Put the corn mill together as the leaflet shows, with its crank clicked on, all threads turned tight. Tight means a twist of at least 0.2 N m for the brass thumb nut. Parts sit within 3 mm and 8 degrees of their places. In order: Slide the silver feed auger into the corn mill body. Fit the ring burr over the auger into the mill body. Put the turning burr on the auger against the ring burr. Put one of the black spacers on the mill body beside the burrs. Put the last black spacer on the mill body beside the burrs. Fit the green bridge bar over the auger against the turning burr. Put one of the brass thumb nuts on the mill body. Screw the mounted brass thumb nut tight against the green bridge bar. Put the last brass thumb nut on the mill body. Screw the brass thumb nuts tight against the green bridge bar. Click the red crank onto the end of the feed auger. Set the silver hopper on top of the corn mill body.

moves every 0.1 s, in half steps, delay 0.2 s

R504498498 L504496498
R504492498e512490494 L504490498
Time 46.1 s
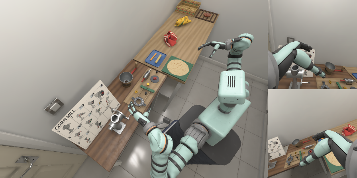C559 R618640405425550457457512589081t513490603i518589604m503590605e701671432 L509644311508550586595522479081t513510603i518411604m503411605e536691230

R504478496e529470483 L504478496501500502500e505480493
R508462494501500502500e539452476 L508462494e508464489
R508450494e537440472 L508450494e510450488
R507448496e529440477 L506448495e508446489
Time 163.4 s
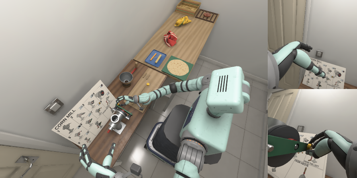C559 R473702339417541461446423534017t512523604i519554605m500550604e585718384 L471616262480550584597522510081t513510603i518411604m503411605e529658189

R503494501493500490500t506535483i498474488m504491496
R501492502482500473500t506534484i498475489
R501492502476500460500t506536482i498473488m502489495
R501492502475500457500t508541477i499471485m501487493e468454531
R501494502475500457500t510545472i498469483m501485492
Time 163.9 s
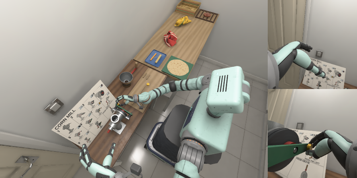C559 R473702340423548458437434541019t511522604i518554605m503552605e583716386 L471616262480550584597522510081t513510603i518411604m503411605e529658189

R499496503474498455500t509546471i498468482m501484492
R499496503474498455500i498469483
R499496503474500455500
R501498502479500466500e476468505
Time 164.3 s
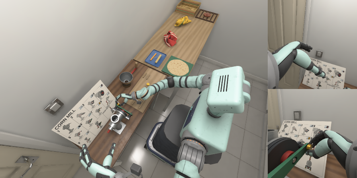C559 R473701340441560446420467550018t511522604i518553605m504553605e577707391 L471616262480550584597522510081t513510603i518411604m503411605e529658189

Rt511546470
hold
R506492504499500498500
hold
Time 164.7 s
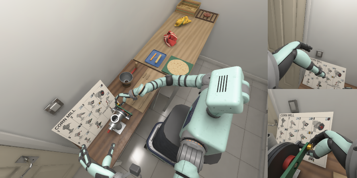C559 R472702339453564439416489553017t509522604i519552605m505552605e572702392 L470616262480550584597522510081t513510603i518411604m503411605e529658189

hold
R504494505488498484500t514546470i498469482
R503494505476498465500
R501494506473500458500
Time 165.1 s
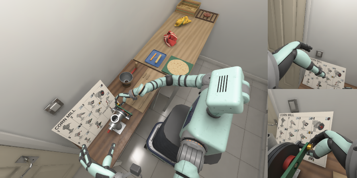C559 R472702339455564438416492553017t509523604i519552605m505552605e572702392 L471616262480550584597522510081t513510603i518411604m503411605e529658189

R501492506474500459500
R504490507483500475500
hold
Rt517545470
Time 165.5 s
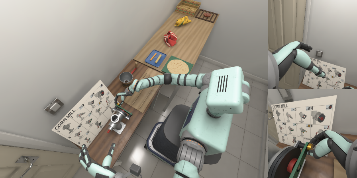C559 R472702339473562426418525551016t507524603i518552605m504552605e567695391 L471616262480550584597522510081t513510603i518411604m503411605e529658189

R505490506499500498500
hold
hold
Rt515539479i498476488m500489495
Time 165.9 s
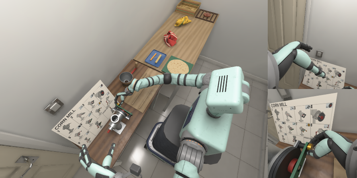C559 R472702339474562426419527551016t508523604i519552605m504552605e567695391 L471616262480550584597522510081t513510603i518411604m503411605e529658189

Rt505514496i499491497m500496498
Rt500499500i500501500m500501500
Rt500499500m500501500
Rt501498500i500501500m500501500
Rt501498499i499501499m500501499
Rt502495500i499504500m500504499
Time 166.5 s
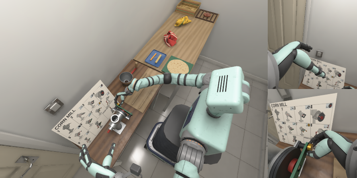C559 R472702339474562426419527551021t507521604i519555605m504554606e567694391 L471616262480550584597522510081t513510603i518411604m503411605e529658189

Rt503490500i499511500m500510499
Rt504493501i499512500m500511500
Rt503497501i499506500m499506500
R503496501501500502500i499500500
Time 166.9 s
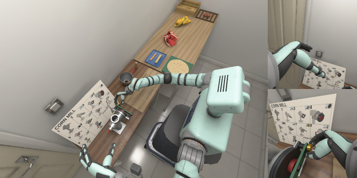C559 R473702340474562426419528551030t509516604i518560605m504559605e567694391 L471616262480550584597522510081t513510603i518411604m503411605e529658189

R504496500509500514500i500498500
R506496499518500529500t501501500m500499500
R508496498529500546500
R509498496535500559500
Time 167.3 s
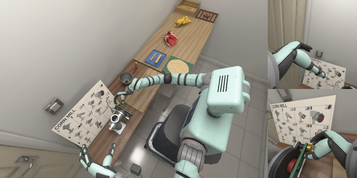C559 R473702340472563428418523552040t512513605i517565605m503565605e567695392 L471616262480550584597522510081t513510603i518411604m503411605e529658189

R511498495538500564500
R509498496539500566500e540552491
R507500496540500565500e539552483
R507502496540500563500e540554472
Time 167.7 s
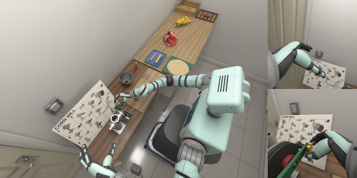C559 R473702340446563444418476552039t513514605i518565605m504565605e575705392 L471616262480550584597522510081t513510603i518411604m503411605e529658189

R508502494532498551500
R506502495523498538500
R505500497512500521500
hold
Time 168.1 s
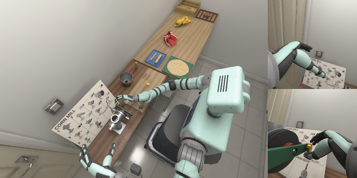C559 R473702340422547459439431538039t513514605i518565605m504565605e583715387 L471616262480550584597522510081t513510603i518411604m503411605e529658189

hold
hold
Rt500505500i500495500m500496500
hold
R503496501m500496500
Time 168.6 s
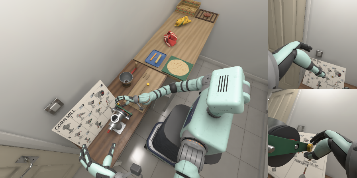C559 R473702339418542462445423534039t513514605i518565605m504565605e585718384 L471616262480550584597522510081t513510603i518411604m503411605e529658189

Rt500504500i500496500m500496500
Rt500504500i500496500m500496500
Rt500504500i500496500m500496500
Rt500499500i500496500m500496500
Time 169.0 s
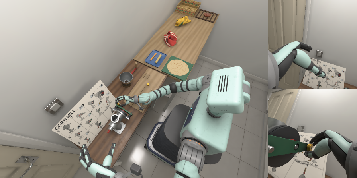C559 R473702339418542462445423534029t513518605i518560605m504560605e585718384 L471616262480550584597522510081t513510603i518411604m503411605e529658189

Rt500499500i500496500m500496500
Ri500501500m500496500
Rt500502500i500499500m500501500
Rt502522494i499487496m500495498
Rt504538483i499476490m500489495
Rm500488495
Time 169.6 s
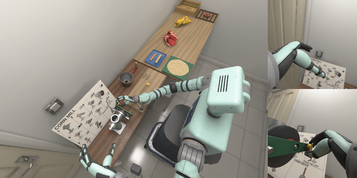C559 R473702339418542462445423534024t513519605i518557605m504555605e585718384 L471616262480550584597522510081t513510603i518411604m503411605e529658189

Rt504536482i498475489m501487494
Rt504536482m501486494
Rt505539480i496473488m501486494
Rt506541477i495473486m500485493
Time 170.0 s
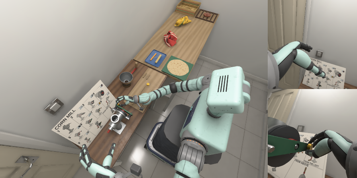C559 R473702339418542462445424534019t513523604i521554605m503554605e585718384 L471616262480550584597522510081t513510603i518411604m503411605e529658189

hold
Rt507537481i497475489m501487495
Rt506535483i497477489m502488495
R504494503493500490500
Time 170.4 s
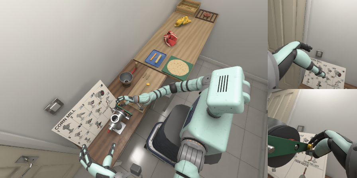C559 R473702339417541462446423534018t512522604i520554605m502553605e585718384 L471616262480550584597522510081t513510603i518411604m503411605e529658189

R502492504482500473500
R500492504474500461500t507540478i497474487m500486493
R500494504475500457500t508544474i497472485m500485492e468456531
R498496505475500457500t510547470i497469483m500483492
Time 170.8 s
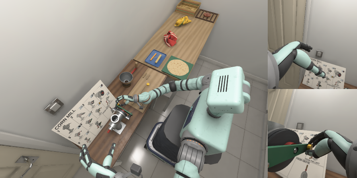C559 R473701339423548458436434541019t512522605i520553605m504554605e583716386 L471616262480550584597522510081t513510603i518411604m503411605e529658189

R498498505474500455500m500483491
R500494504474500455500i499470483m500484492
R502494504474500455500t512547469e469458510
R504494503479500466500
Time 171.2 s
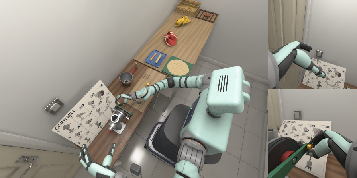C559 R473702340441560447420467551018t509522604i518553605m504552604e577708391 L471616262480550584597522510081t513510603i518411604m503411605e529658189

R506494504489500483500
R506492504
hold
hold
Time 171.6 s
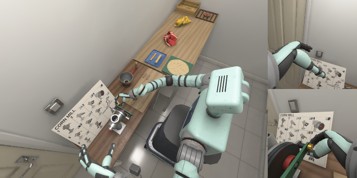C559 R472702339453564439416489553016t508524604i519552604m506553604e572702392 L470616262480550584597522510081t513510603i518411604m503411605e529658189

R505490506487498482500t515545469
R504490507476498465500
R502490508473500458500
R503486510474500459500
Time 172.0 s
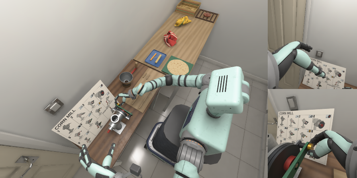C559 R472703339460564435415501553015t508524603i518552604m506552604e571701392 L471616262480550584597522510081t513510603i518411604m503411605e529658189

R504486509483500475500t516544470
hold
Rt518545469
R505486506499500498500
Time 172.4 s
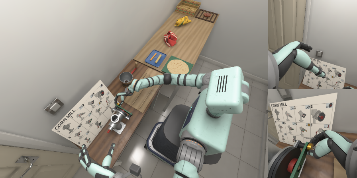C559 R472703339474562426419527551016t507524604i518552604m506552604e567695391 L470616262480550584597522510081t513510603i518411604m503411605e529658189

hold
hold
Rt514538479i498477489m498487494
Rt505514496i499492497m499495498
Rt499500500i500501500m501500500
